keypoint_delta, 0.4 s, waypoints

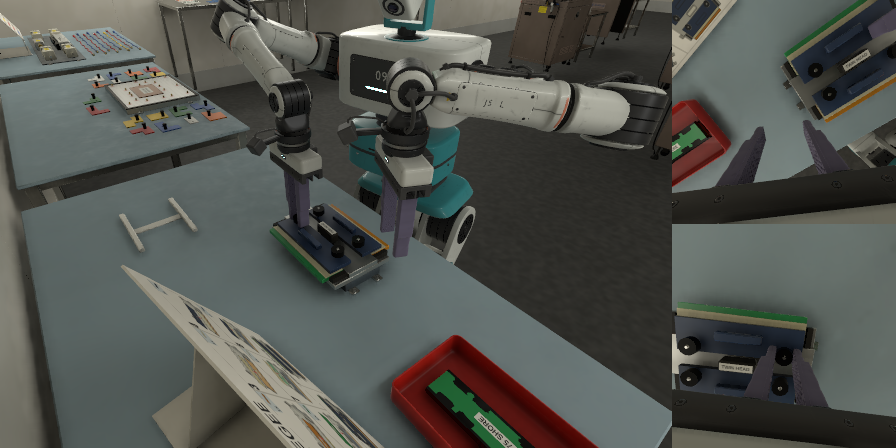R -82 488 700, 0 100 0, -58 0 82, 26. L 99 417 536, 0 100 0, -20 0 98, 60. Base. Camera 1404, 0 59 81, 100 0 0

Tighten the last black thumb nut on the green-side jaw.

R500495500506501490492501510 L499500500501501500501501501 B500500500
